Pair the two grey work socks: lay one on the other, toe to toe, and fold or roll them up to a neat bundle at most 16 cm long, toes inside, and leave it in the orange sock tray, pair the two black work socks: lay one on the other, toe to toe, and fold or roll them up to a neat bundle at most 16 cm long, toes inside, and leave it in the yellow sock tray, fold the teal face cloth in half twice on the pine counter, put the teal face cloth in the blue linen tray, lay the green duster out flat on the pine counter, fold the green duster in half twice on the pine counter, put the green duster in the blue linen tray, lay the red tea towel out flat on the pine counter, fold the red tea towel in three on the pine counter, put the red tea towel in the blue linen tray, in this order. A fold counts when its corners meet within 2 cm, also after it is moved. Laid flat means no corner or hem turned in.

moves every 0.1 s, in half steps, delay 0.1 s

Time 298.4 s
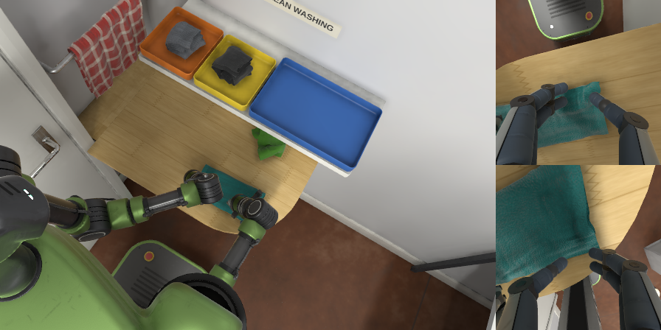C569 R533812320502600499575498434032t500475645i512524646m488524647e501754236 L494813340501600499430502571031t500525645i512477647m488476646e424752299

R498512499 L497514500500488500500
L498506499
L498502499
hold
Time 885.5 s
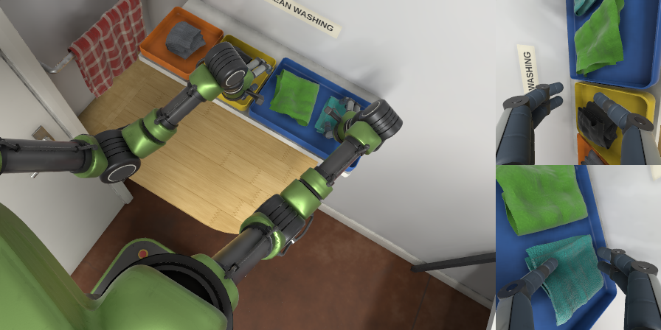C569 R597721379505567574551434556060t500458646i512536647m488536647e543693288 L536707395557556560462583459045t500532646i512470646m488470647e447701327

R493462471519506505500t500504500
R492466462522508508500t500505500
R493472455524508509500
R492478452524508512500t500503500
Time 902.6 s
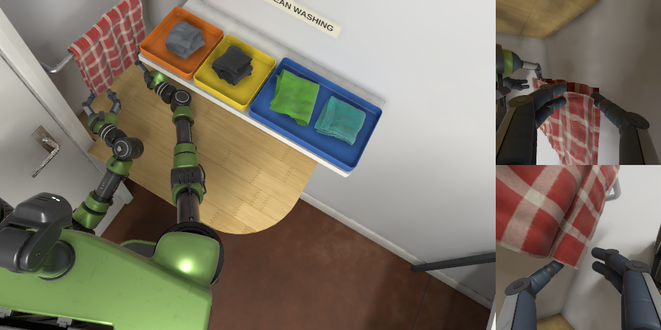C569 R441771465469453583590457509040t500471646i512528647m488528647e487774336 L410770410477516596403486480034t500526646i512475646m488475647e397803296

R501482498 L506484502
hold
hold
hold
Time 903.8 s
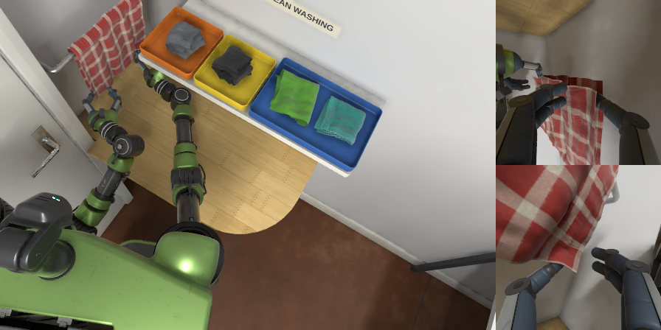C569 R441768465469453583590457509040t500471646i512528647m488528647e487774336 L411768411477516596403486480034t500526646i512475646m488475647e398802298

hold
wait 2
R498500499 L497498497t500497500i500501500m500502500
R496504499 Lt500493498i500504499m500505499
R494504501 L495498496t500499500i500501500m500501500
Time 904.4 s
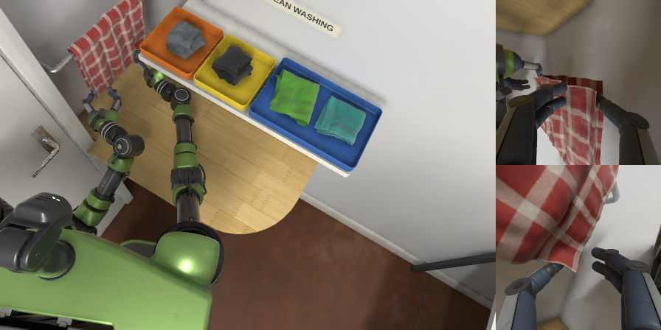C569 R441769465469453583590457509040t500471646i512528647m488528647e487774336 L411768411477516596403486480032t500525646i512476646m488476647e398802298

R493506502 L495498496t500495499i500504500m500504499
L494498495t500499501i500502501m500503500
R496502502 Lt500496500i500504500m500504500
R499498502 L495498496i500504500m500504500
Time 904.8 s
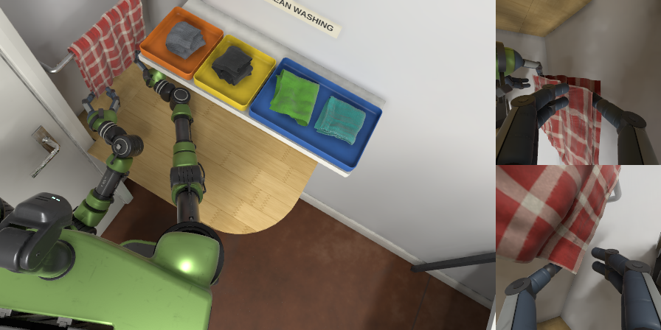C569 R440770466469453583590457509040t500471646i512528647m488528647e486773337 L410768411477516596403486480025t500521645i512479646m488479646e398802297

R502496501 L495496496t500499500i500502500m500501500
R503494503 L494496495t500494498i500505499m500504499
R503494503 Lt500496500i500505500m500504500
R503492503 L494498495t500497501
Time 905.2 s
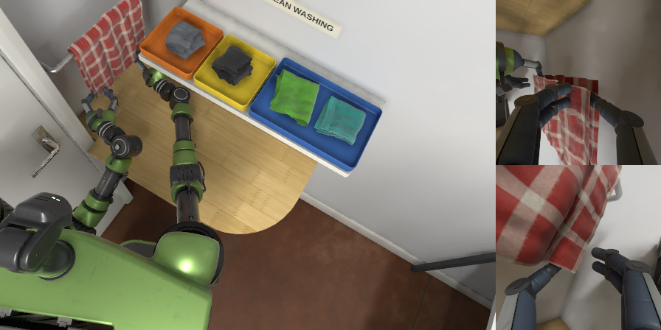C569 R440770467469452583590457509040t500471646i512528647m488528647e486772338 L409767410477516596403486480019t500518645i512482646m488482646e397803297

R503492500 Lt500498502i500504501m500503501
R504490498 L495498496t500496500i500504500m500504500
R503488497 L495498496t500495500i500505500m500504500
R503488497 L494496495t500494500i500505500m500505500
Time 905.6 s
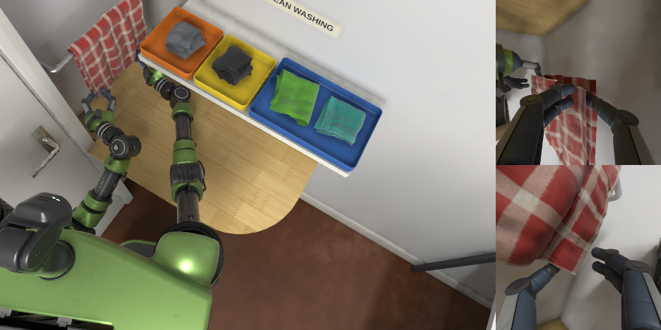C569 R441769467469453583590457509040t500471646i512528647m488528647e487772338 L409767410477516596403486480008t500513646i512488647m488487646e397803296

R503488497 Lt500495500i500505500m500504500
Lt500495500i500505500m500505500
Lt500495500i500505500m500505500
Lt500495500i500505500m500505500
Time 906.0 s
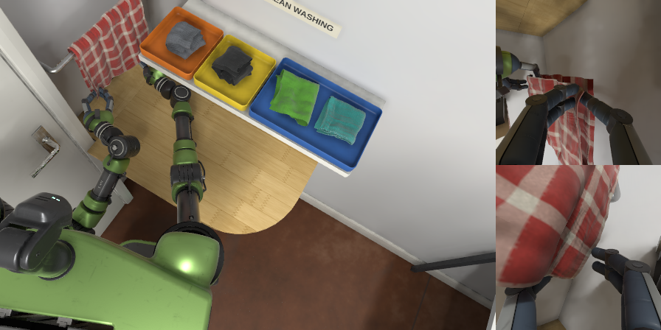C569 R441767467469453583590457509040t500471646i512528647m488528647e487772338 L408767410477516596403486480000t500507646i512493647m488492647e397803296

Lt500494500i500506500m500506500
R501498496 Lt500498499i500506499m500507499
Lt500493497i500506498m500505498
Lt500486493i500511495m500511495
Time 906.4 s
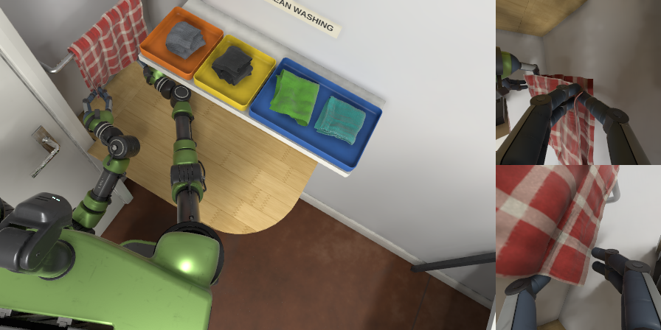C569 R441767467469453583590457509040t500471646i512528647m488528647e487772338 L408767410477516596403486480000t500507648i512495649m488493648e397803296

Lt500480490i500515493m500514493
Lt500479489i500516492m500515493
hold
Lm500515493
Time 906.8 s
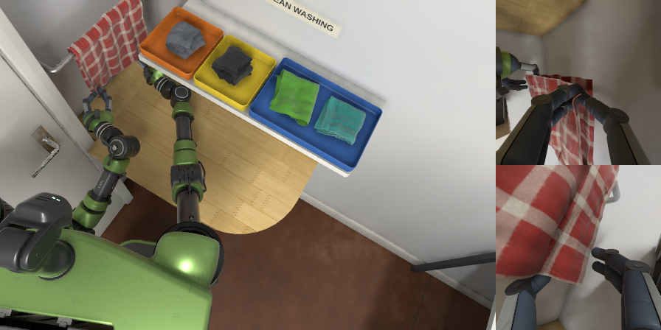C569 R441767467469453583590457509040t500471646i512528647m488528647e487772338 L408767410477516596403486480000t500505647i512496648m488495648e397803296

hold
hold
hold
hold
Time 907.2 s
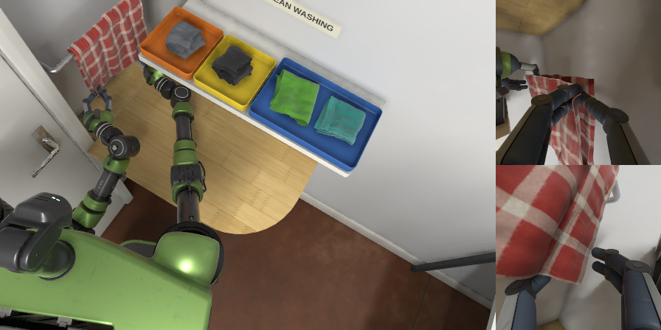C569 R441767467469453583590457509040t500471646i512528647m488528647e487772338 L408767410477516596403486480000t500505647i512496648m488495648e397803296

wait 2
R500498497t500502500i500498500m500498500
R499500494t500504499i500497499
R498502493t500504500i500496500m500497500
R496502492t500504499i500497499m500497499
R496502492t500508498i500494499m500493499
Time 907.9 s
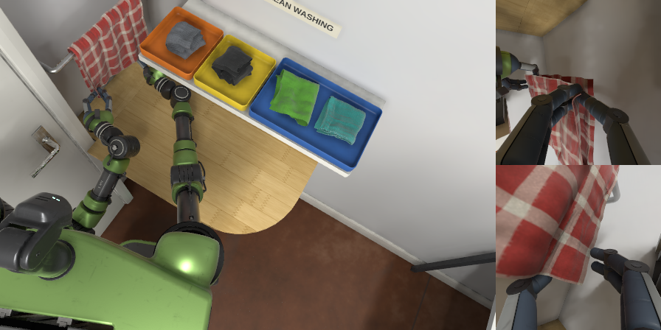C569 R441768467469453583590457509034t500474645i512525646m488526647e487772338 L408767410477516596403486480000t500505647i512496648m488495648e397803296

Rt500504500i500496500m500496500
R498502493t500503501i500497501m500497501
R498502493t500501500i500499500m500499500
R498502493t500508497i500493498m500493498
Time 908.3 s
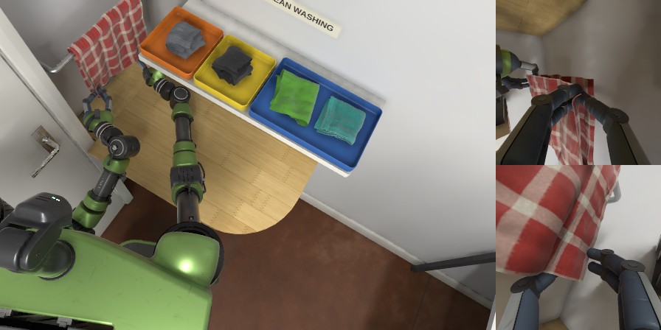C569 R440768466469453583590457509024t500479645i512520646m488521647e487773337 L408767410477516596403486480000t500505647i512496648m488495648e397803296

R498502493t500514494i500488496m500488496
R498502493t500513495m500489497
R498502493t500509497i500492498m500492498
R498502493t500505499i500495499m500495499
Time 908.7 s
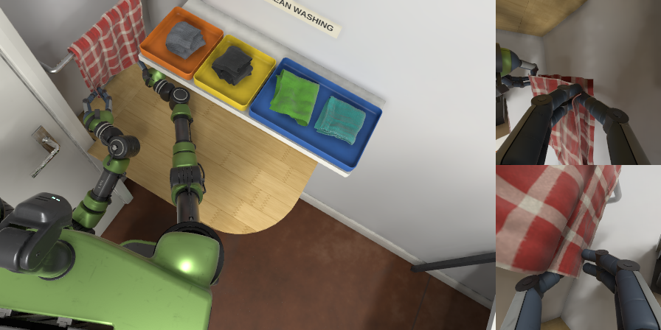C569 R440769466469453583590457509001t500493640i512510643m488510643e486774336 L408767410477516596403486480000t500505647i512496648m488495648e397803296

R498502493t500504500i500496499m500496499
R498502493t500504500i500496500m500496500
R498502493i500495499m500496499
R498502493t500505499i500494499m500494499
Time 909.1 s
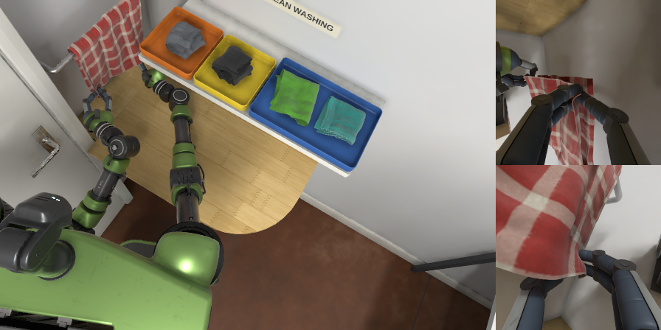C569 R440769465469453583590457509000t500495640i512508643m488508643e486774336 L408767410477516596403486480000t500505647i512496648m488495648e397803296

R498502493t500506498i500494498m500494498
R498502493i500493498m500494498
R499500494t500507497m500493497
Ri500492497
